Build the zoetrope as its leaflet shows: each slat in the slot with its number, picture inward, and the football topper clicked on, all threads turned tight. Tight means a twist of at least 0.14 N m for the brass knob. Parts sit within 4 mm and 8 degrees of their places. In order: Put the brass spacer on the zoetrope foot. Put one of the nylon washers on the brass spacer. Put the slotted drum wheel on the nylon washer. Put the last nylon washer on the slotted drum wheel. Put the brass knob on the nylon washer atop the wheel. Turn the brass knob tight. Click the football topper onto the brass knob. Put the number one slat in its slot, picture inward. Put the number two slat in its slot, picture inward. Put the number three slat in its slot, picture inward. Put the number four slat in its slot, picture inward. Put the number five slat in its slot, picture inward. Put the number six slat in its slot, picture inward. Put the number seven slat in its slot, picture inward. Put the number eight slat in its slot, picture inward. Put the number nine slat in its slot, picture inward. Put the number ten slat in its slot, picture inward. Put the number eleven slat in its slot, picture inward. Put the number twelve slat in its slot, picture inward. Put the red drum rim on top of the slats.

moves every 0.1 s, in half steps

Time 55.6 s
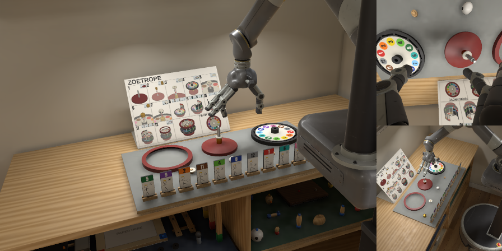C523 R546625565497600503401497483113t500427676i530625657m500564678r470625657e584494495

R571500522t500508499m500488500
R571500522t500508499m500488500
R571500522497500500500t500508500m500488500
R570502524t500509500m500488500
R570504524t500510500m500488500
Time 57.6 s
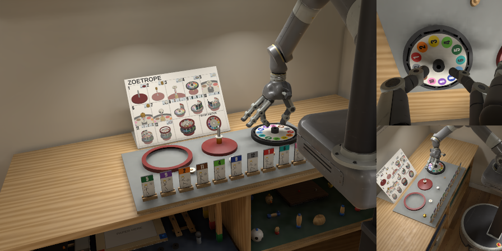C523 R580645576496600499401496483044t500465676i530624658m500532678r470625657e602508507

R500528500i500501499
R498524499t500504500m500496500
R500514500t500512500m500488500
R502506501
Rt500503499i500499501m500495498r500499501
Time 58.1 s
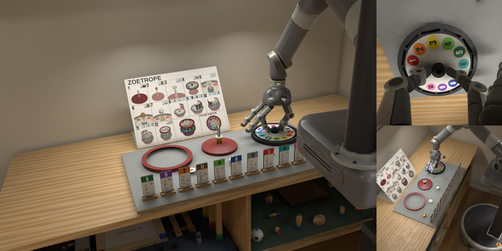C523 R580650576497600499402496483028t500473676i530625657m500524678r470625657e602511509

Rt500508497i500495505m500487495r500494505
Rt500516494i500493506m500474489r500493506
Rt500521492i500493506m500468486r500492506
Ri500492506m500470486r500492506
Rt500522492i500492506m500469486r500492506
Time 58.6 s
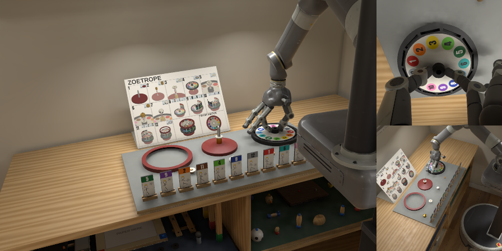C523 R580650576496600499401496483024t500474675i530617664m500521677r470616664e602511509

R500496500i500492506r500492505
R500484500i500492505r500492505
R500466500i500493505r500492505
R500442500i500495503r500492505
R498422499i500496502r500492505
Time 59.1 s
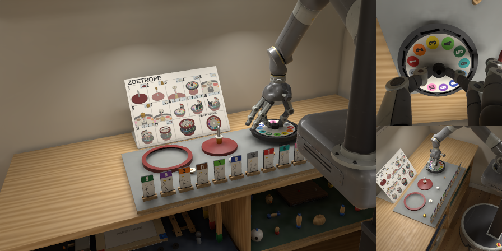C523 R580644576496600500402496483023t500475675i530606672m500522677r470604672e602507507

R490404496500494500500i500499500r500493503
R475398492500484500500i500498501
R445420481498462499500i500496502r500497501
R416450472498440499500r500498501
R396478468498428499500
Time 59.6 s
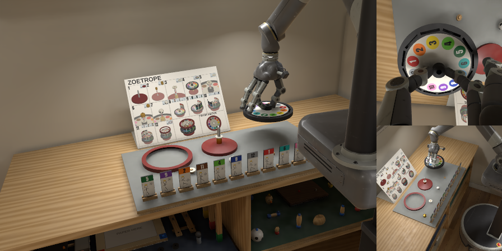C523 R569622572497600499410497456023t500475675i530600674m500522677r470596676e600494498

R391492466500426500500i500497501
R393498465499426502500
R394498466499424502500i500497501e456514504
R394498466500426500500i500497501
R395498465500428500500
